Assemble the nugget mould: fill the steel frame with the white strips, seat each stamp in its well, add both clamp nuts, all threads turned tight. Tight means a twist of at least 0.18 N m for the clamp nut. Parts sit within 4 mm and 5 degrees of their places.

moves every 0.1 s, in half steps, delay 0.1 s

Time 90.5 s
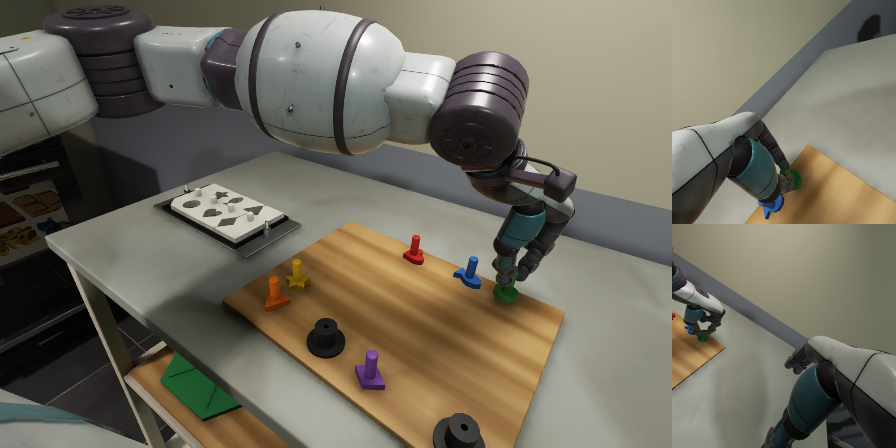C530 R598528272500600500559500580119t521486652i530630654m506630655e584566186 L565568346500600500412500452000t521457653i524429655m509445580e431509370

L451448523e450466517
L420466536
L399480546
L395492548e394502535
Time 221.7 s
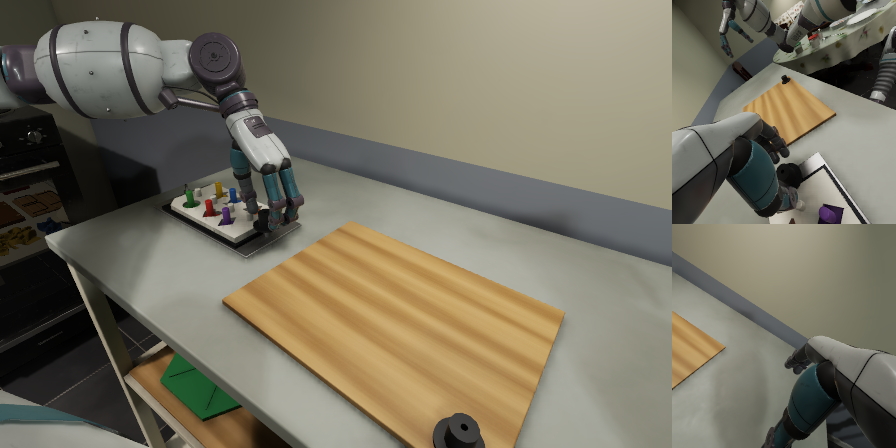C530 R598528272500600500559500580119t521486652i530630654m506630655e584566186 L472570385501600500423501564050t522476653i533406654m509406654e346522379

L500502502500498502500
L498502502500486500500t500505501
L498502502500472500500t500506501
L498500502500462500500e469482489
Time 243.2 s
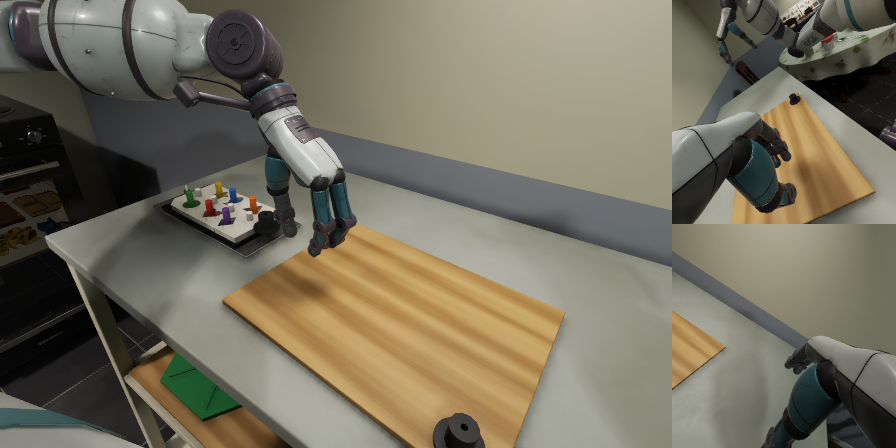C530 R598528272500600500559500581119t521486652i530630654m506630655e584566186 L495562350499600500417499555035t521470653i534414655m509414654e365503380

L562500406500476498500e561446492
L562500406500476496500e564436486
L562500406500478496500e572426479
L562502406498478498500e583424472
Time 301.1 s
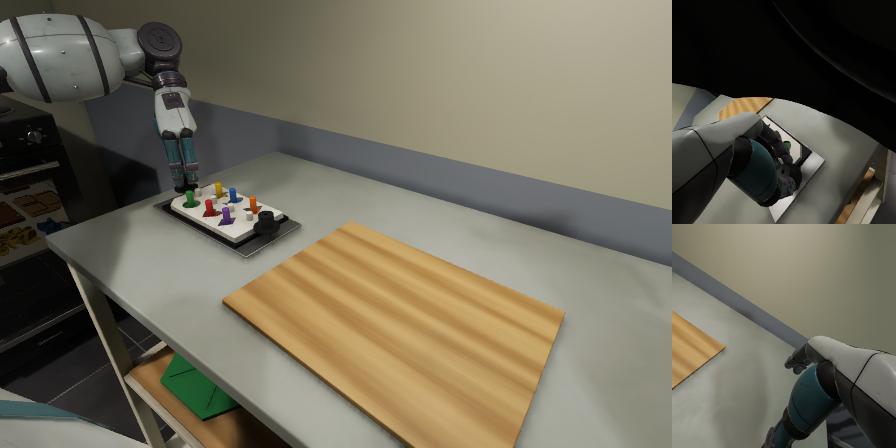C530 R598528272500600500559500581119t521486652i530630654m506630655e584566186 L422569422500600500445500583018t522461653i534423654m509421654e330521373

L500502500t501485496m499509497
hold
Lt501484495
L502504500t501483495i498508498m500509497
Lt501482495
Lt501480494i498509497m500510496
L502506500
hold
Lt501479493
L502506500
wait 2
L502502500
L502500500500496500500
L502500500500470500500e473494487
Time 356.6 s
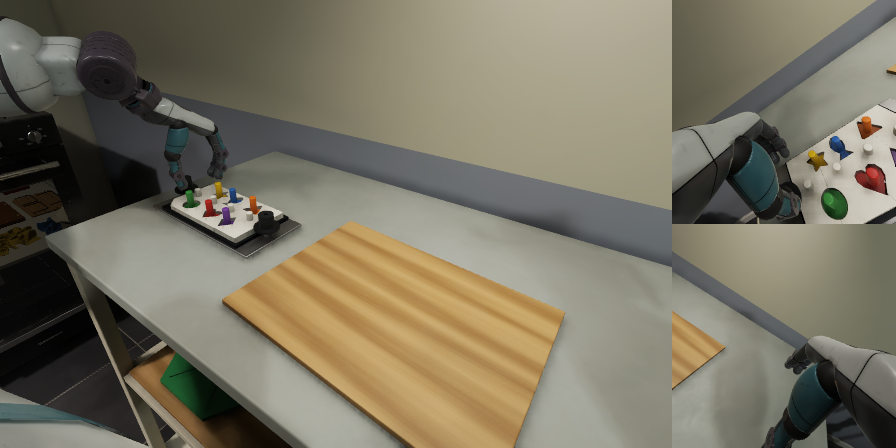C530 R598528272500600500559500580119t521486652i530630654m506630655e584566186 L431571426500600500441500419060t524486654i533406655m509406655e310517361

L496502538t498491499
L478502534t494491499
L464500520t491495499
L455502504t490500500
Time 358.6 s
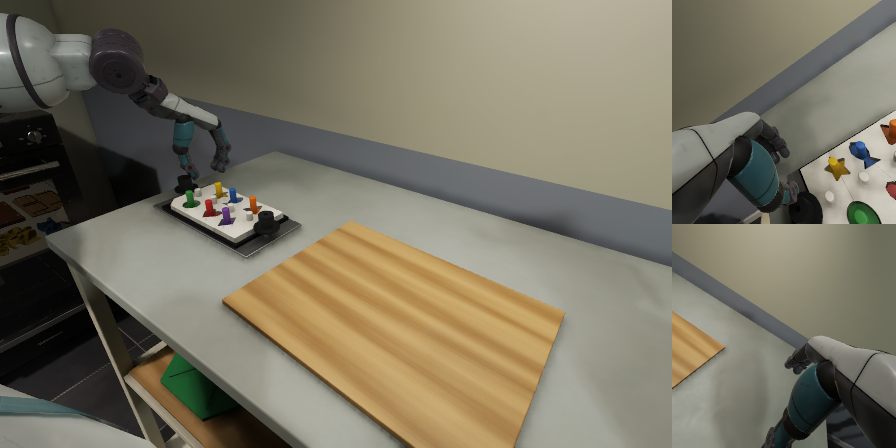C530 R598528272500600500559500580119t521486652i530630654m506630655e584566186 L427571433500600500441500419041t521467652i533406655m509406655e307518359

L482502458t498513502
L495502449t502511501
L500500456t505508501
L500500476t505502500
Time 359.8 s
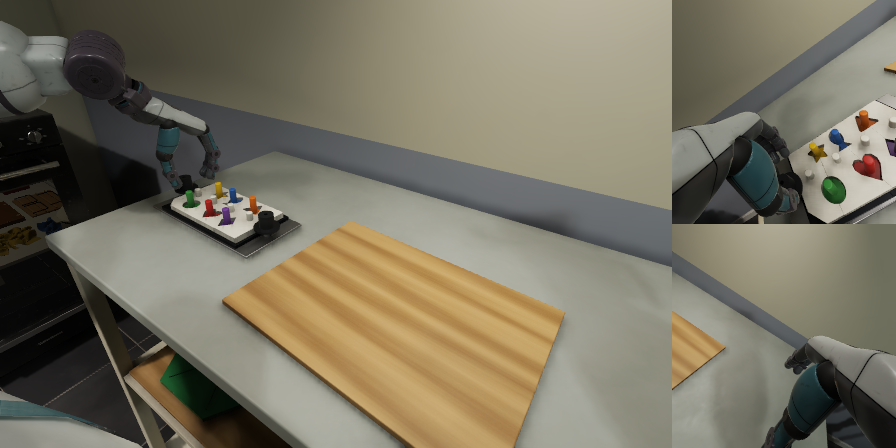C530 R598528272500600500559500581119t521486652i530630654m506630655e584566187 L428571424500600500441500420056t521483654i533406655m509406655e307518359

L521498534t500493500
L504500541t498490499
L486500537t495490499
L471502529t492493499
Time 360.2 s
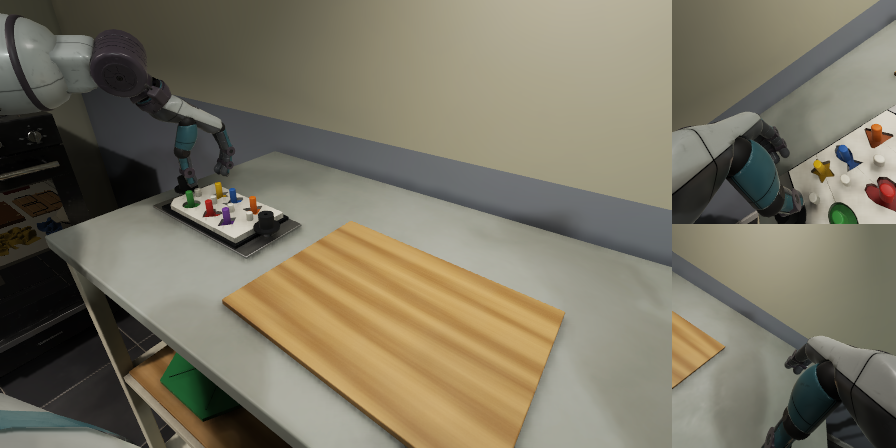C530 R598528272500600500559500580119t521486652i530630654m506630655e585566187 L432571430500600499441499419051t528477653i533406655m509406655e311518363

L460502514t491499499e478500484
L458502496t492504500
L466500476t494508501
L478502464t498510501
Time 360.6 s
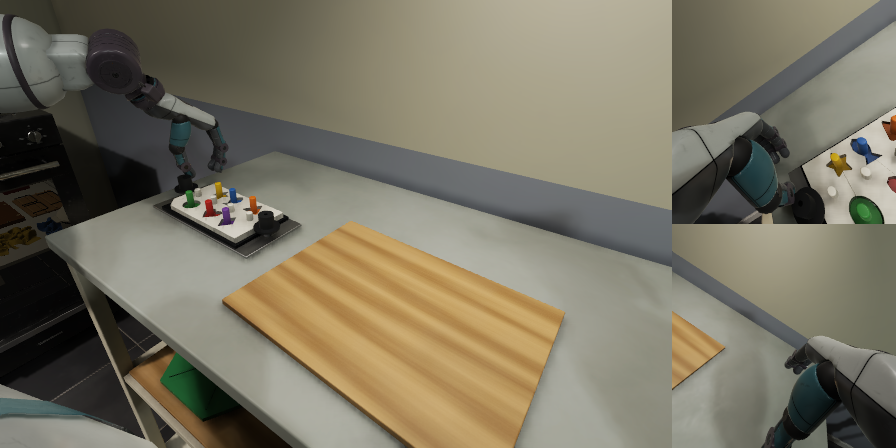C530 R598528272500600500559500581119t521486652i530630654m506630655e584566187 L425571433500600500441500419042t518469652i533406655m509406655e306518359

L496500461t501510501
L512498465t504507501
L527498471t506505501
L536500482t505502501
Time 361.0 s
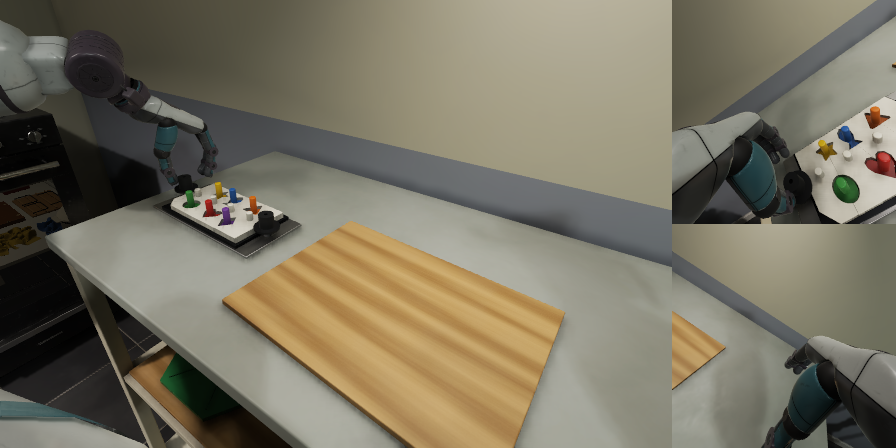C530 R598528272500600500559500581119t521486652i530630654m506630655e584566186 L425571425500600500441500420055t516482653i533406655m509406655e304519357

L540500502t505498500e532492523
L538500524t503497500e538486526
L524500541t501496500
L505500547
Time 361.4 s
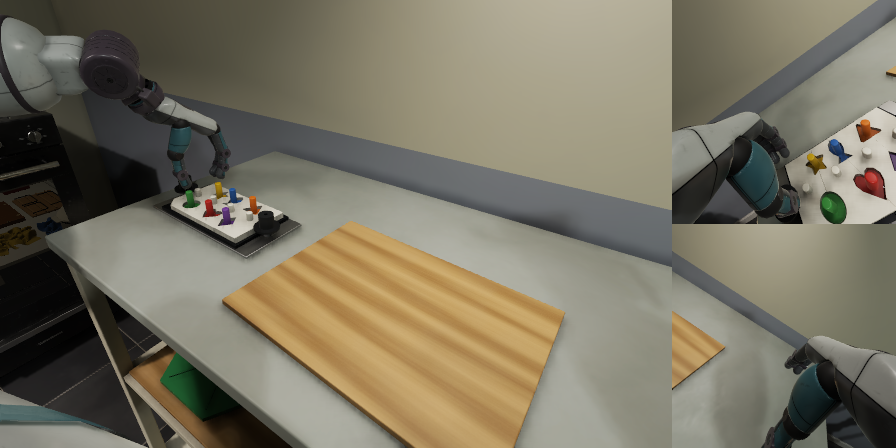C530 R598528272500600500559500580119t521486652i530630654m506630655e584566186 L433571427500600500441500419055t523482654i533406655m509406655e311517362

L484502543t499497500
L467500533t496498499
L454502513t494500499
L448502493
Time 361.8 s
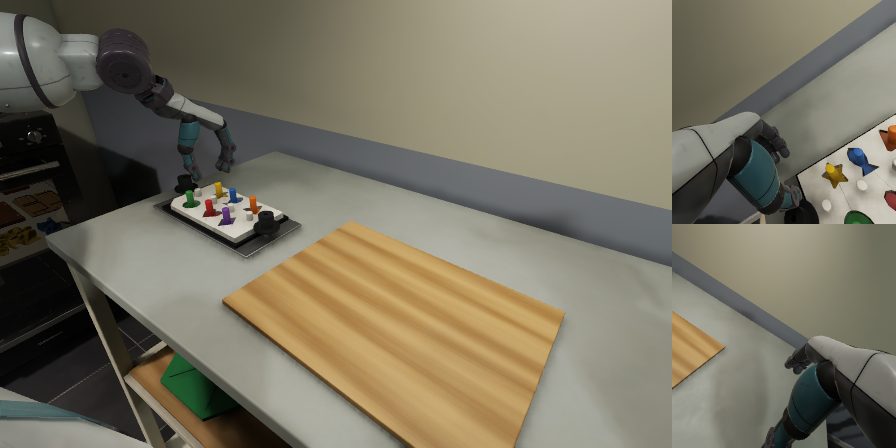C530 R598528272500600500559500580119t521486652i530630654m506630655e584566186 L430571434500600499441499419047t525474653i533406655m509406655e310518362

L457502471t495506500
L472502455t498507501e461498470
L493500449t501503501
L507500452
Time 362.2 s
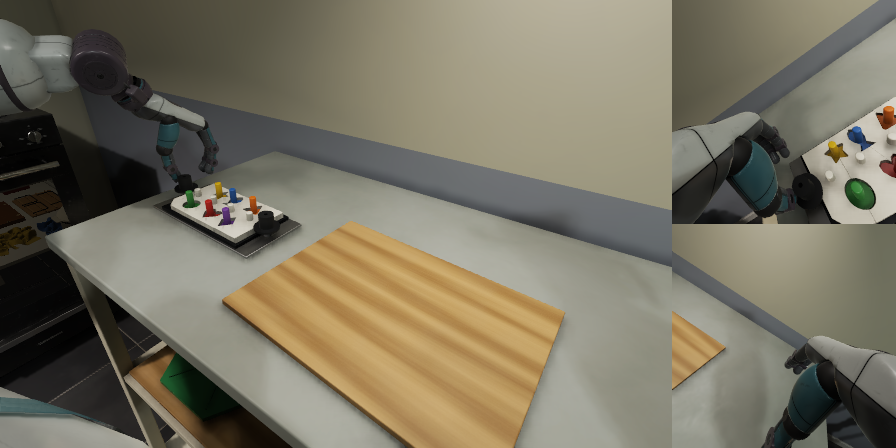C530 R598528272500600500559500581119t521486652i530630654m506630655e584566186 L422571428500600500441500419052t518479653i533406655m509406655e303518356

L509500469t502499500
hold
Lt501499500
hold
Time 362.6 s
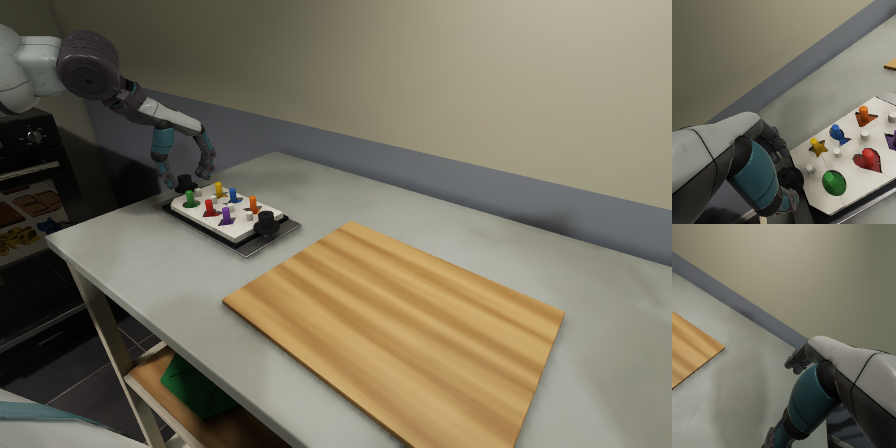C530 R598528272500600500559500580119t521486652i530630654m506630655e584566186 L423571423500600500441500419052t520478653i533406655m509406655e302518356

Lt501498500i500502500m500502500
L498498498t500495500i500505500m500505500
L496498496t500495500m500505500
L496498496t500495500i500505500m500505500
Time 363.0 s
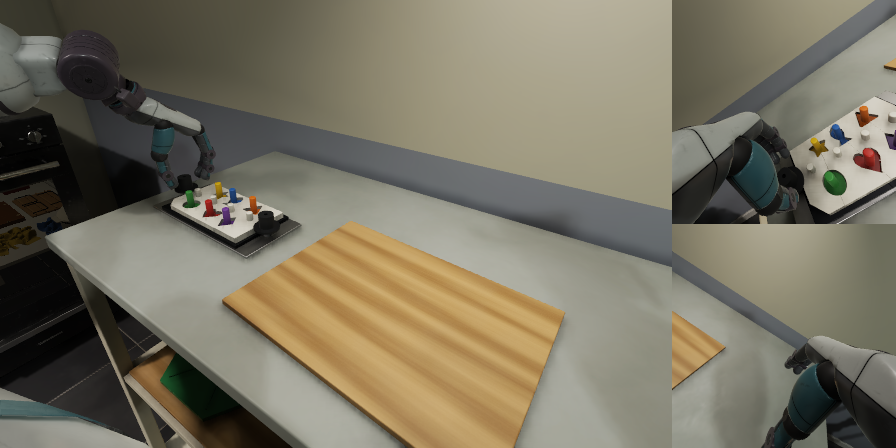C530 R598528272500600500559500580119t521486652i530630654m506630655e584566186 L423571423500600500441500419045t521475653i533409655m509409655e302518355

L496498496t500496500i500505500m500505500
L496498496t500500499i500501500m500501500
L496500496t501492498i500504499m500504498
L496500496t500499500i500501500m500501500
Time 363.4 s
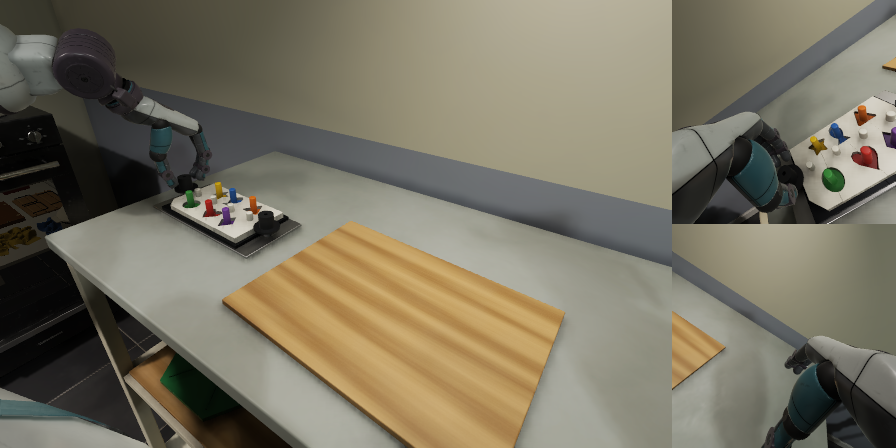C530 R598528272500600500559500581119t521486652i530630654m506630655e584566186 L422570422500600500441500419037t521471653i533414655m509413655e301518355

L496498496500504500500t500499500i500502500m500502500
L496498496500530500500t500491499i500505499m500505499
L498500498500558500500t500501500i500499500m501500500
L498502502500574500500t500502501m500498501e498512500
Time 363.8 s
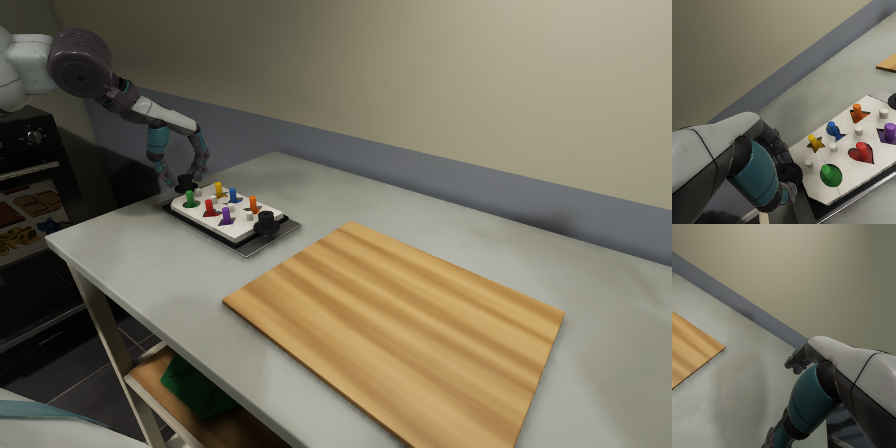C530 R598528272500600500559500581119t521486652i530630654m506630655e584566186 L422570421499600500426500433026t522464652i533418654m509418653e299520353

L500500504498576500500m500497501
L500500504498578500500
L502500502498578500500e528516525
L500500502498578500500
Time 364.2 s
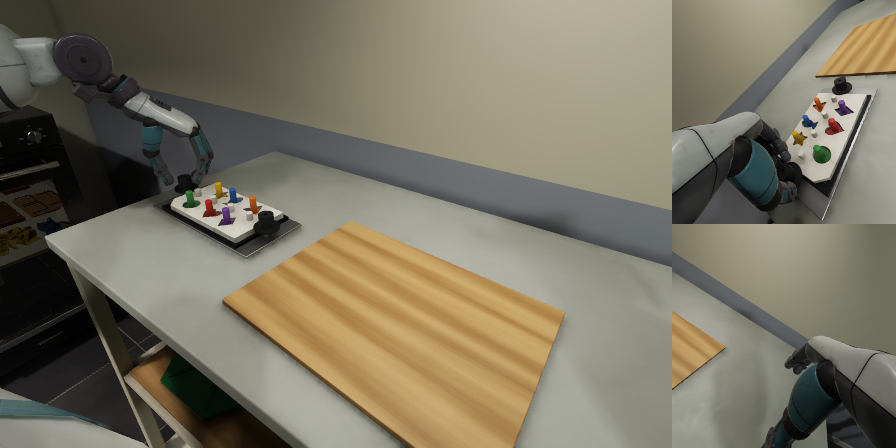C530 R598528272500600500559500580119t521486652i530630654m506630655e584566186 L421570421499600501403499475033t522469653i533415654m509415654e303523357

L500498502498576500500
L502502502498578500500e556516542
L502502502498578500500
L502500502498578502500
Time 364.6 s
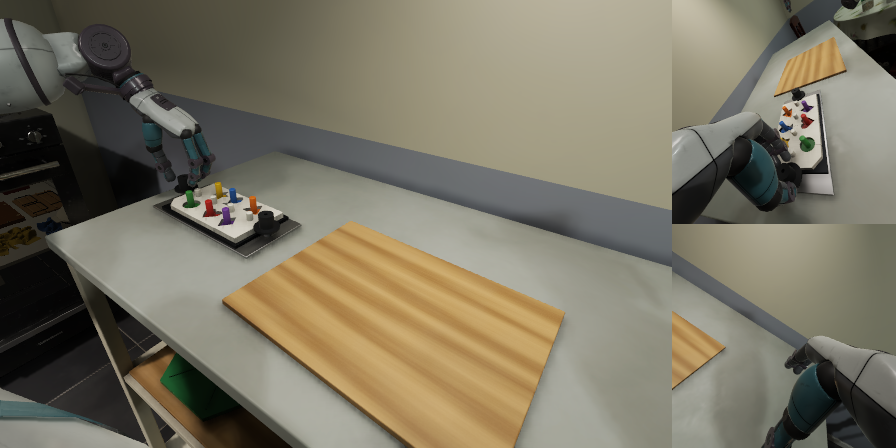C530 R598528272500600500559500580119t521486652i530630654m506630655e584566186 L421570421501600501404500529033t522469653i533415654m509415654e313526364

L502502500498576504500e572502543
L502500502498578504500
L502498502498572504500
L502498500498548502500
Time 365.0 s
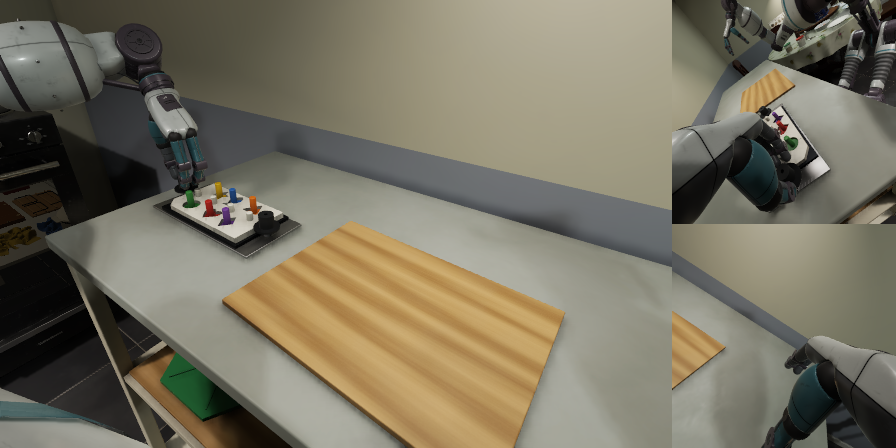C530 R598528272500600500559500580119t521486652i530630654m506630655e584566186 L421570422501600501433500574033t522469653i533415654m509415654e327527372

hold
hold
hold
Lt500497500i500501500m500502500
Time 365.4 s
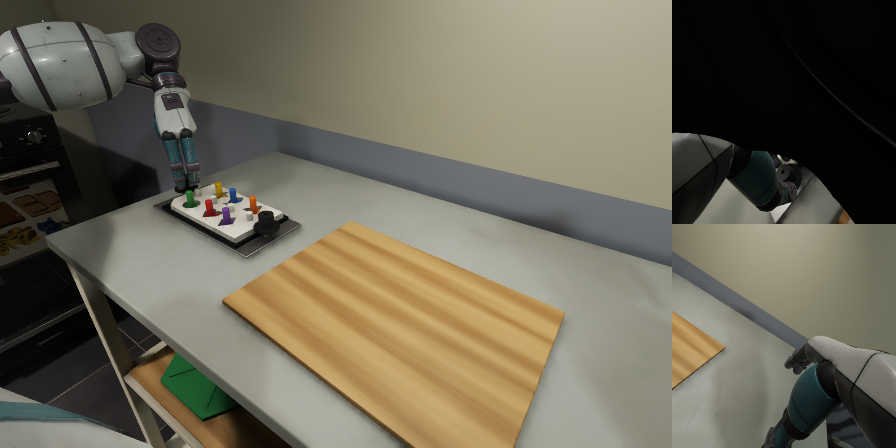C530 R598528272500600500559500581119t521486652i530630654m506630655e584566186 L421570421501600500444500583033t522469653i533415654m509415654e330527373

Lt500494500i500504500m500505500
L500502500t500494500m500505500
Lt500495500i500504500m500505500
Lt500496500i500504500m500505500
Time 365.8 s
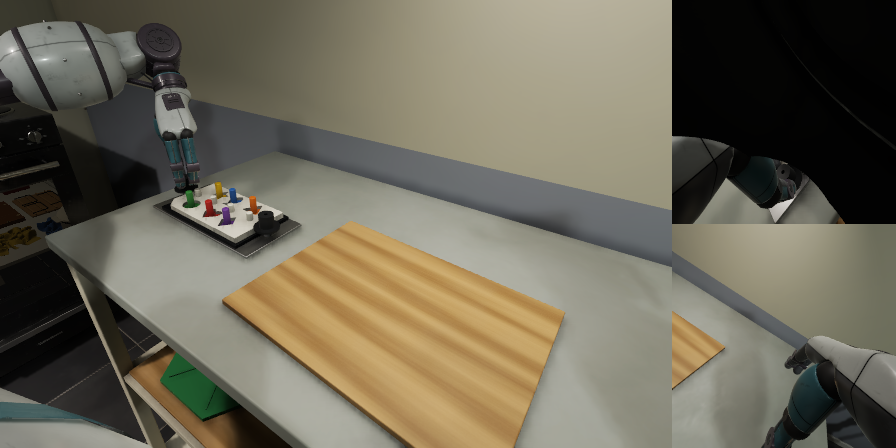C530 R598528272500600500559500580119t521486652i530630654m506630655e584566186 L422570421500600500444500583024t522463653i533418654m509419655e330527373

Lt500501500i501504500m500500499
Lt500501500i500505500m500499500
Li500505500
Li500505500
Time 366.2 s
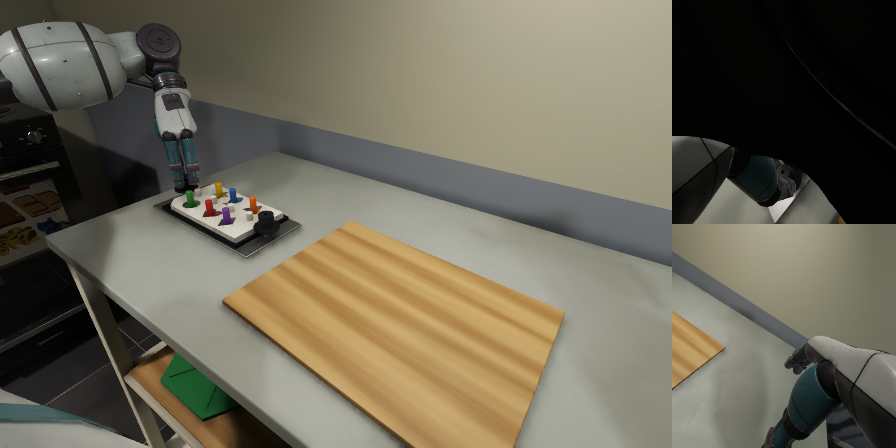C530 R598528272500600500559500580119t521486652i530630654m506630655e584566186 L422570421500600500444500583021t522463654i534423655m509419655e330527373

Lt500495499i500501499m500502499
Lt501490497i499503498m500505498
Lt501489497i499504498m500505498
Lt501490497m500505498
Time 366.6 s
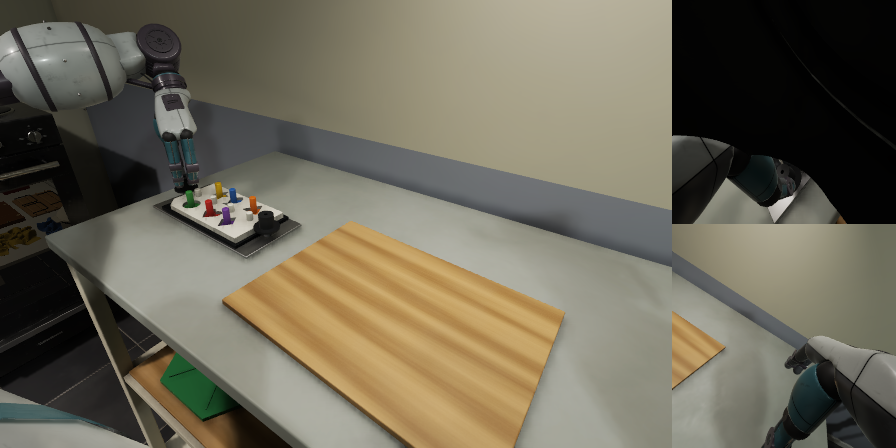C530 R598528272500600500559500580119t521486652i530630654m506630655e584566186 L421570421500600500444500583017t522461653i534425654m509420654e330527373

Lt501488497i499506499m499506498
L502500500t501486496i499507498m499507497
hold
Li499507498m500507498
Lt501484495i499508497m500508497
Lt501486496i499507498m500507498
L502502500t501484495m500508497
Lt501482494i498508497m500509496e498492498
Lt501479493i498510496m499510496
Li498510497
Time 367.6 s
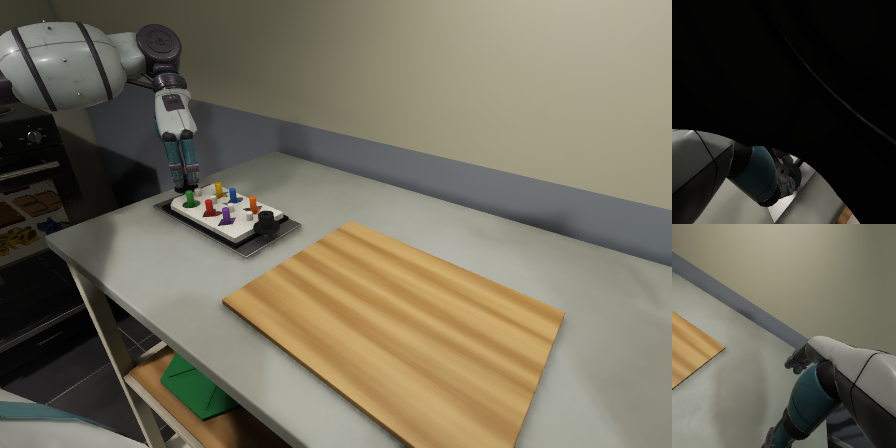C530 R598528272500600500559500580119t521486652i530630654m506630655e584566186 L422570421500600500444500583016t522460653i534426654m509421654e330526373

Lt501482495i498508498m499509497
Lt501480493i498509497
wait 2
L502498500
L502494500500496500500
L502494500500470500500
L502496500502448500500
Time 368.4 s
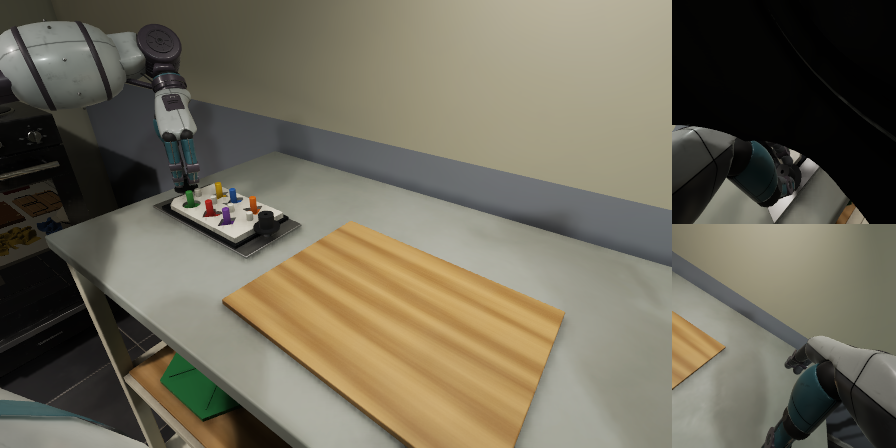C530 R598528272500600500559500581119t521486652i530630654m506630655e584566186 L422570421500600500438500579016t522460653i534426654m508422654e328527373

L500494500502456500500
L500494500500480498500
hold
hold
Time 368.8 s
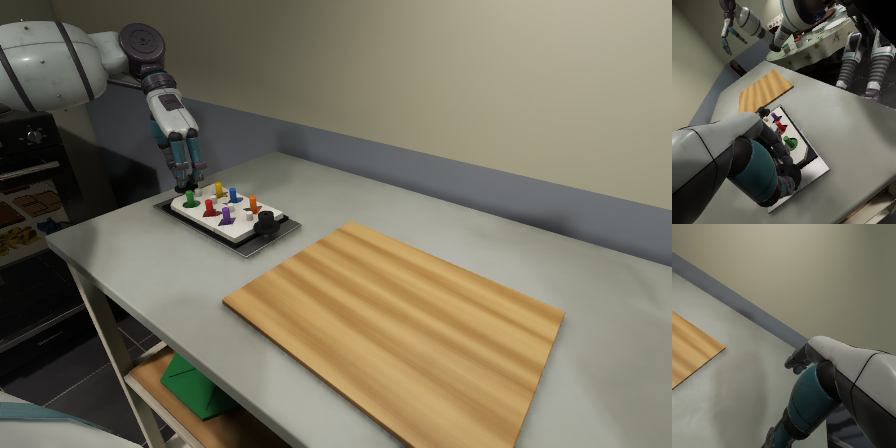C530 R598528272500600500559500580119t521486652i530630654m506630655e584566186 L422570421500600500424500565016t521460652i534425654m508421654e323527370

L502496500
L502496500502496500500
L502496500502472500500e473490485
L502496500500444500500
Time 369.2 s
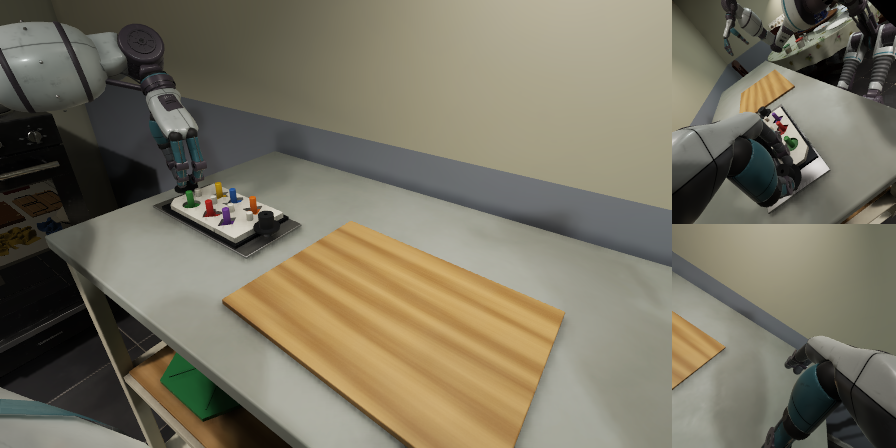C530 R598528272500600500559500580119t521486652i530630654m506630655e584566186 L422570421500600500422500563016t521460652i534425654m508421654e321527369

L502496500500428500500
L500496500502426498500e438490460
L500496500502426498500
L500496500502426498500e448482461
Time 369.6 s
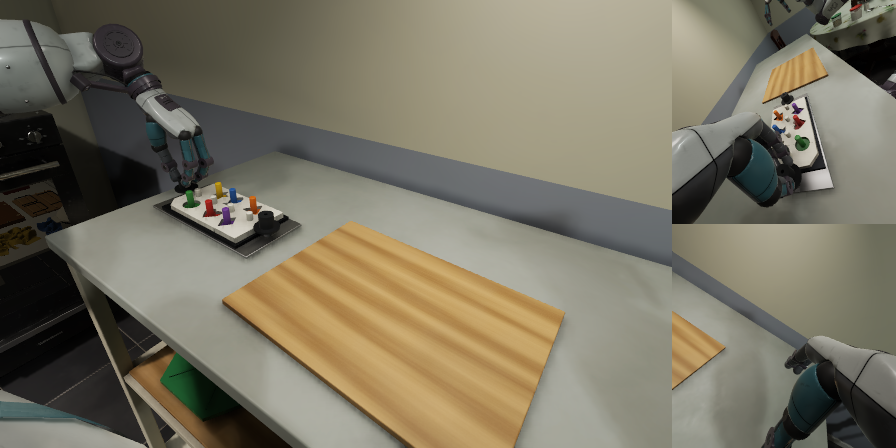C530 R598528272500600500559500581119t521486652i530630654m506630655e584566186 L422570421499600500402499519016t521460652i534425654m508421654e309525361

L500496502502426498500
L500496500502428498500e463476468
L500498500502428498500
L500498500502428498500
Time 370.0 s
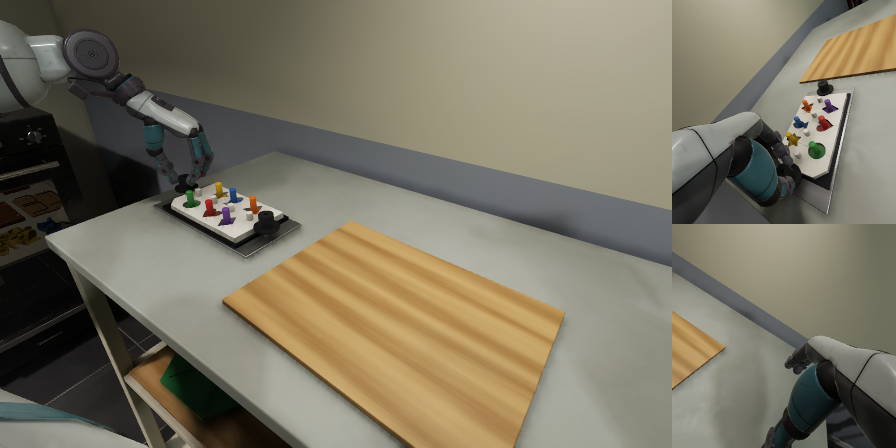C530 R598528272500600500559500580119t521486652i530630654m506630655e584566186 L422570421499600499406499467016t521460652i534425654m508421654e301521355

L500496500502426500500e491476489
L500496502502430500500
L500496502502456500500t501481494i498510497m500510496
L498496502502482500500
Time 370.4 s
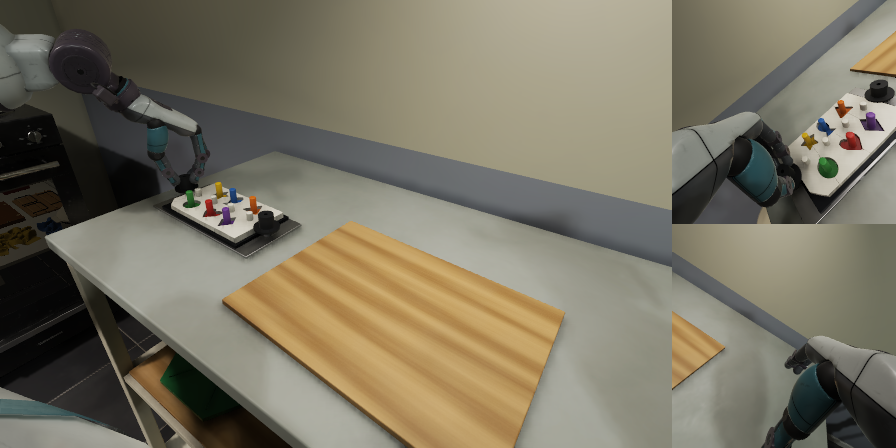C530 R598528272500600500559500580119t521486652i530630654m506630655e584566186 L422570421500600500432500426016t521460652i534425654m508421654e300517354

hold
L498498502
hold
L498496502
L498494504500496500500
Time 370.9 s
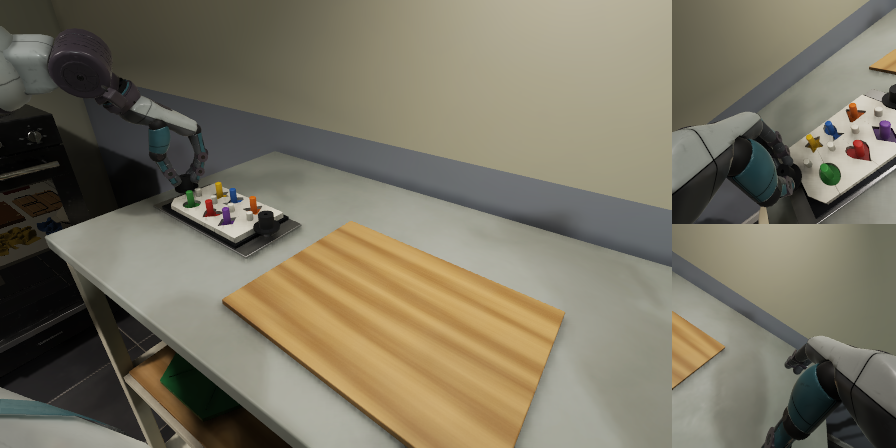C530 R598528272500600500559500580119t521486652i530630654m506630655e584566186 L422570421500600500435500424016t521460652i534426654m508421654e300517354

L498494504500472500500
L498494504500444500500e518486516
L498496502500430502500
L498496502500426502500e539474528
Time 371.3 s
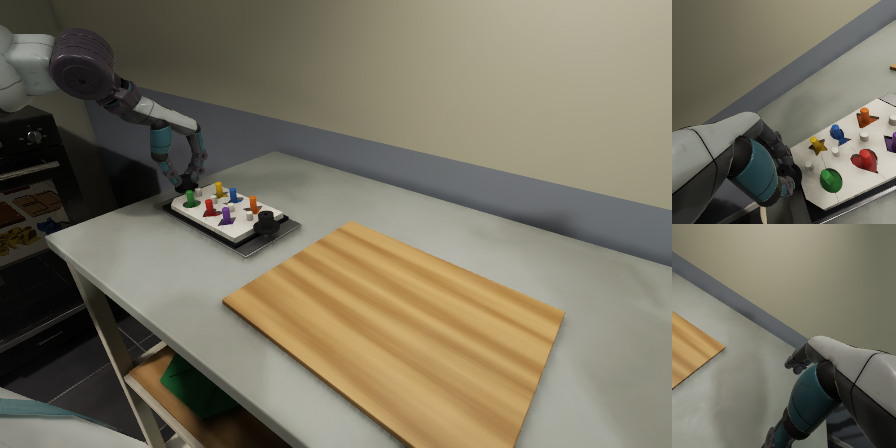C530 R598528272500600500559500580119t521486652i530630654m506630655e584566186 L422570421501600500456500410016t521460653i534426654m508422654e303516356

L498496502500426502500
L498496502500426502500
L498496502500426502500e564482541
L498496502500426502500
